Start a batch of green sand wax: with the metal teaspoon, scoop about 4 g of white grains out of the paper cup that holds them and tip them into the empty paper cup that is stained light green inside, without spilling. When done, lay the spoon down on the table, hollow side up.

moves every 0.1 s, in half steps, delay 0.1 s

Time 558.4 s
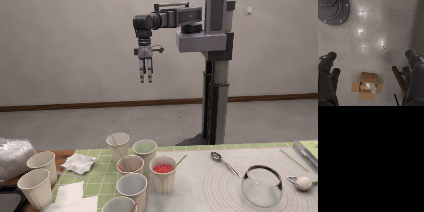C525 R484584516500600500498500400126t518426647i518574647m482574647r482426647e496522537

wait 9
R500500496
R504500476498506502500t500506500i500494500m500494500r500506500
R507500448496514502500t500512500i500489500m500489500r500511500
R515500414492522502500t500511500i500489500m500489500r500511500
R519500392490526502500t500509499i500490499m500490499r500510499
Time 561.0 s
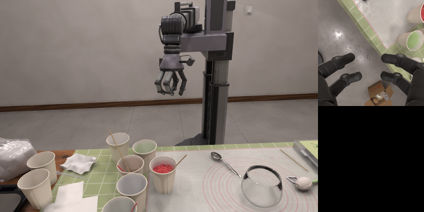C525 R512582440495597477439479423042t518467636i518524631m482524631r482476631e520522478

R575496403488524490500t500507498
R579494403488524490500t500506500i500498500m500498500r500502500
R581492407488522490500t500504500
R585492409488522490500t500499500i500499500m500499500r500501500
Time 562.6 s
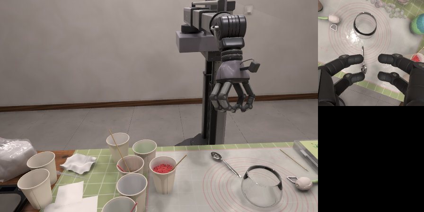C525 R553580394500592461412482457023t518480631i518520630m482520630r482480630e553523443

R500542500e498538498
R500554500e498546496
R500560500e498548492
R500558500e498546494
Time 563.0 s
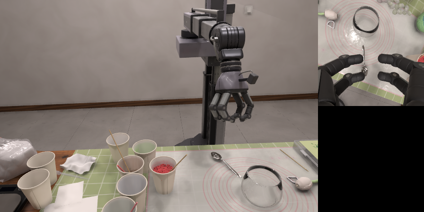C525 R553589394500592462412482457023t518480631i518520630m482520630r482480630e553530443

R500556500e498546496
R500556500e500546500
R500558500e500546498
R500556500e500546500
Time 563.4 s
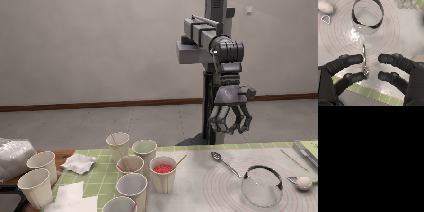C525 R553599394500593463412482457023t518480631i518520630m482520630r482480630e553540442

R500558500e500546500
R500558500e498546498
R500556500e498546500
R500556500e500546500
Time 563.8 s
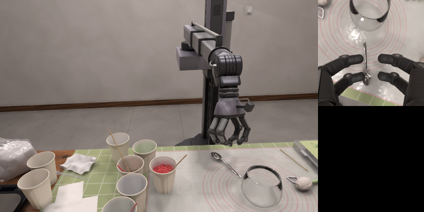C525 R553609394500593463412482457023t518480631i518520630m482520630r482480630e553550442

R500556500e500546500
R500552500e500546500
R500546500e500546506
R500534500e500538506
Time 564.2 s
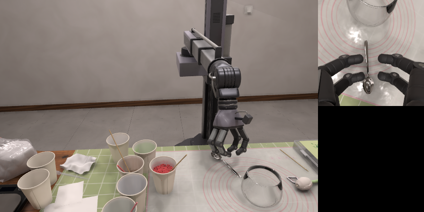C525 R553618394500593462412482457023t518480631i518520630m482520630r482480630e553560442

R500516500e500518504
hold
hold
hold
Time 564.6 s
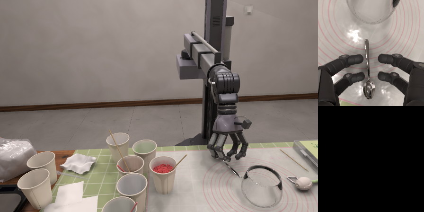C525 R553622394500592461412481457023t518480631i518520630m482520630r482480630e553565443

hold
R502506498506500500500
R504510494514502500500
R506516488522502500500
R506518484530502502500
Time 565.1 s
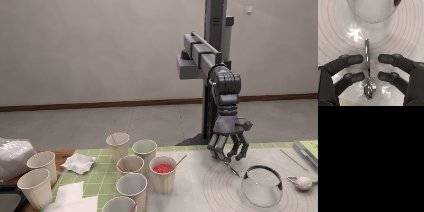C525 R553623394499594465411483457023t518480631i518520630m482520630r482480630e554565440

R506518482534504502500
R508512480534504502500
R508508482534504502500
R508504484534504502500
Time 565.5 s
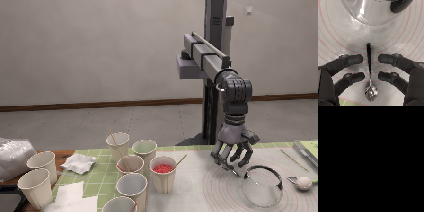C525 R554626391498599487411492456023t518480631i518520630m482520630r482480630e556565424

R506500486528504502500
R504498490520502500500
hold
hold
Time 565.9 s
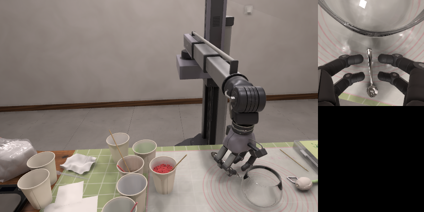C525 R556626389496600507410499457023t518480631i518520630m482520630r482480630e558565410

hold
hold
R500502498
hold
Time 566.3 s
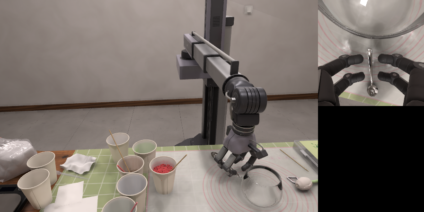C525 R556626389496600508410500457023t518480631i518520630m482520630r482480630e558565409

R500504500
R500506500
R500508500
R500510500
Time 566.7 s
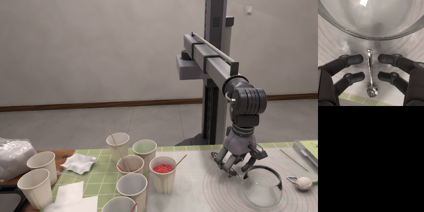C525 R556627389496600508410500457023t518480631i518520630m482520630r482480630e558566409

R500510500
R500510500
R500510500
R500510500
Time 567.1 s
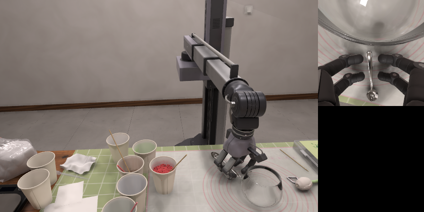C525 R556629389496600508410500457023t518480631i518520630m482520630r482480630e558568409

R500510500
R500508500
R500498500i500500501e500498500
hold
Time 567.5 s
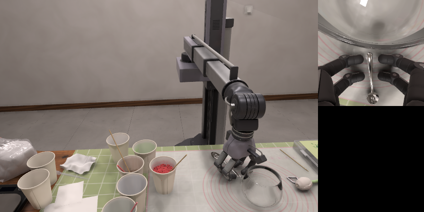C525 R556631389497600507410500457023t518481629i518520629m482520630r482480630e558570409

Rt500499502i500500502
R500500500
Rt500499500
Rt500505500i500495500m500495500r500505500
hold
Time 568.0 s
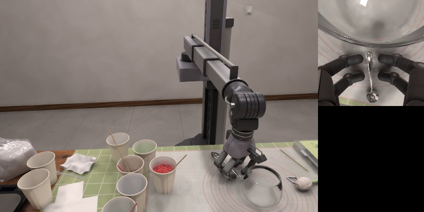C525 R556630389497600508410500457023t518480631i518519631m482520630r482480630e558569409

Ri500495500m500495500r500505500
Rt500503500i500495500m500495500r500505500
Rt500503500i500495500m500495500r500505500
Rt500503500i500495500m500495500r500505500
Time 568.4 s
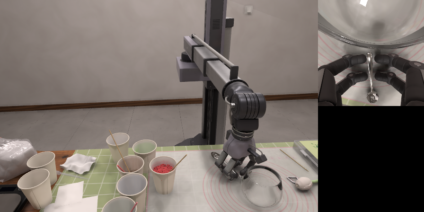C525 R556630389497600508410500457011t518486631i518513631m482513630r482487630e558569409

Rt500503500i500495500m500495500r500505500
Rt500504500i500495500m500495500r500505500
Rt500504500i500495500m500500501r500499500
Rt500500499i500497498m500498498r500502498
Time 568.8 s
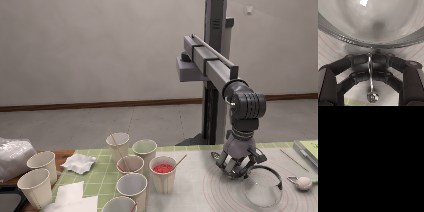C525 R556630389496600508410500457004t518489631i518509631m482509631r482491631e558569409

Rt500502497i500494496m500494496r500506496
Rt500503497
hold
Ri500494496
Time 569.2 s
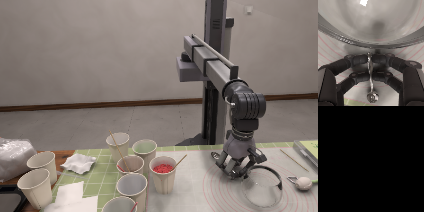C525 R556630389496600508410500457004t518489630i518508631m482509630r482491630e558569409

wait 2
R500498500
R500488500e500488500
R500472500e500472500
R500454500e500460500
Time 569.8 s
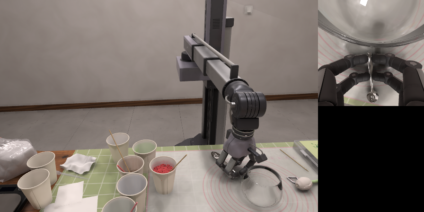C525 R556629389496600508410500457004t518489630i518508631m482509630r482491630e558568409

R500442500e500452498
R500440500e500452498
R500442500e500454498
R500438500e500454498
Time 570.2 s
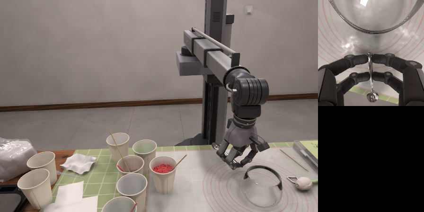C525 R556619389496600508410500457004t518489630i518508631m482509630r482491630e558559409

R500440500e500454500
R500440500e500454500
R500442500e500454500
R500450500e500454502
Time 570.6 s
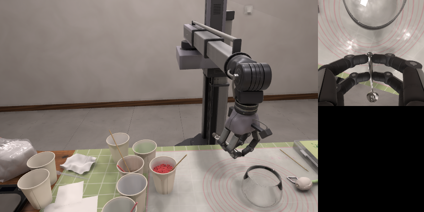C525 R556609389496600508410500457004t518489630i518508631m482509630r482491630e558549409

R500464500e498464502
hold
R500500500
hold
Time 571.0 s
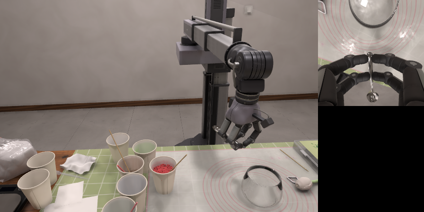C525 R556603389497600508410500457004t518489630i518508631m482509630r482491630e558542409

hold
Ri500493495
R494502502498498500500
R482502506492496496500
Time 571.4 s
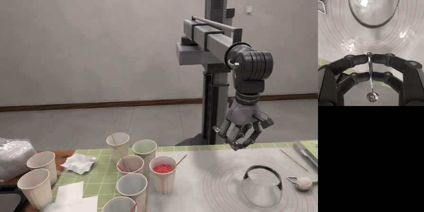C525 R556603389496600508410500457004t518489630i518508631m482509630r482491630e558542409

R464502510486492492500
R442498515478486488500
R428496519472482484500
R424492523470480482500
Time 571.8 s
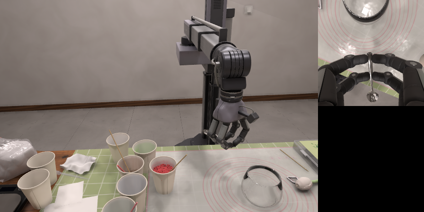C525 R547603391503600496413500450004t518489630i518508631m482509630r482491630e549542416

R426490521472480482500
R426486521472482482500
R426482519474482480500
R424478519474482480500
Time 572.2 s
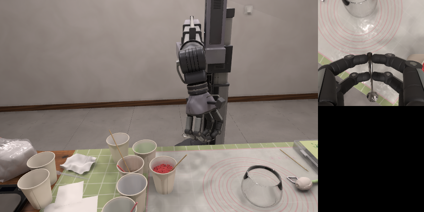C525 R532601395518596477421500439004t518489630i518508630m482509630r482491630e527542431

R426474519474482478500
R426470519476482476500
R424466519476480476500
R424464517476480476500
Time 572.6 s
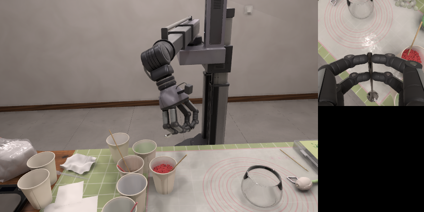C525 R517595398537586465430501429004t518489630i518508630m482509630r482491630e504542443

R426460519478480474500
R422454519478480472500
R420450517478480472500
R422448517480480470500
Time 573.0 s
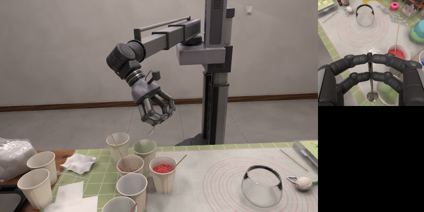C525 R502585402557571459441501419004t518489630i518508630m482509630r482491630e479542450

R420444519482480468500
R418438519482478466500
R418434519482478466500
R414430517484478464500
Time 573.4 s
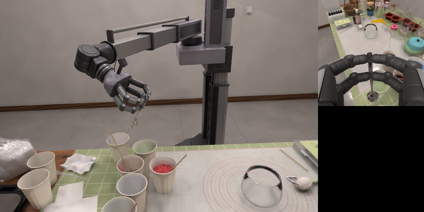C525 R485573406577550461454501411004t518489630i518508630m482509630r482491630e453542452

R418430517486478466500
R438446513488482472500
R460462510492488482500
R480482504
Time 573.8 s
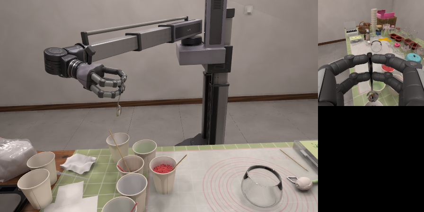C525 R471560409591529469467501406004t518489630i518508630m482509630r482491630e430542449

R496492500500498498500
R502498500
hold
hold
hold
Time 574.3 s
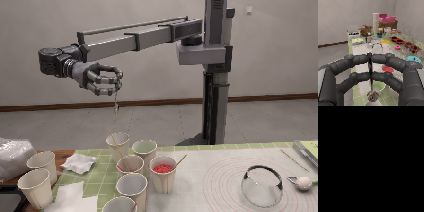C525 R469558410592527470469501405004t518489630i518508630m482509630r482491630e427542449

hold
R502500498500500500500
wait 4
R500510500e500512502
R500526500e500526502
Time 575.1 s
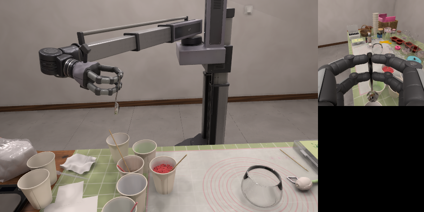C525 R470558409592527470469501405004t518489630i518508630m482509630r482491630e427542448

R500542500e500540502
R500552500e500546502
R500558500e502546500
R500558500e502546500
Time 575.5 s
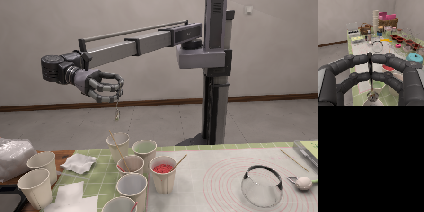C525 R470566409592527470469501405004t518489630i518508630m482509630r482491630e427549449

R500554500e500546500
R500552500e500546500
R500552500e500546500
R500552500e500546500
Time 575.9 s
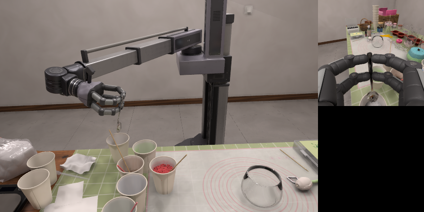C525 R470576410591528470469501405004t518489630i518508630m482509630r482491630e427559448

R500550500e500546500
R500548500e500546502
R500538500e498546502
R500524500e498530502
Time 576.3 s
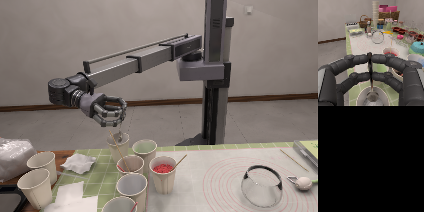C525 R470586409591528470469501405004t518489630i518508630m482509630r482491630e427569448

hold
hold
hold
hold
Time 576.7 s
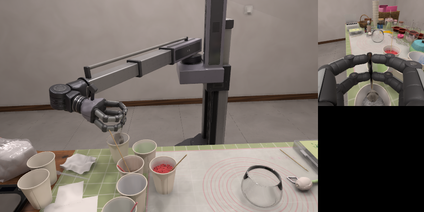C525 R470589409592526470469501405004t518489630i518508630m482509630r482491630e427573449

R506504498502500502500
R512508496502498504500
R518520494504498508500
R518528494506498514500
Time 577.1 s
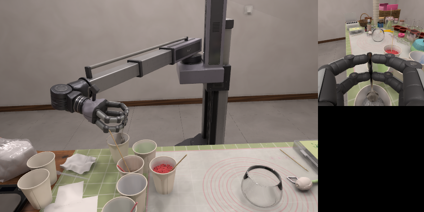C525 R471590409591528471469502405004t518489630i518508630m482509630r482491630e428573448

R512534496506498516500
R504534498506500516500
R496532502506500516500
R492530504504500516500
